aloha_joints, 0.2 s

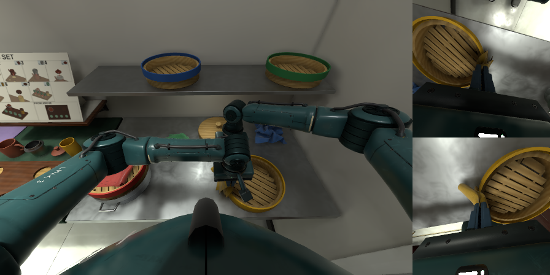R joints 79 23 -98 82 92 -81 -122, 459 -86 122, -18 2 -98, 1 -100 -2, 3. L joints 65 4 -89 97 58 -89 93, 365 -84 125, 13 -6 -99, -1 100 -6, 4. Torso joints 481. Base. Head 0 46. Camera 110 0 611, 70 0 -72, 0 -100 0
[1.141, 0.066, -1.551, 1.690, 1.015, -1.553, 1.626, 0.03, 1.383, 0.410, -1.710, 1.436, 1.597, -1.412, -2.130, 0.03, 0.481, 0.000, 0.000, 0.000, -0.001, 0.800]

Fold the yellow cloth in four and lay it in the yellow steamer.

[1.134, 0.013, -1.566, 1.625, 1.005, -1.518, 1.626, 0.05, 1.365, 0.470, -1.710, 1.457, 1.589, -1.391, -2.170, 0.03, 0.482, 0.000, 0.000, 0.000, 0.002, 0.798]
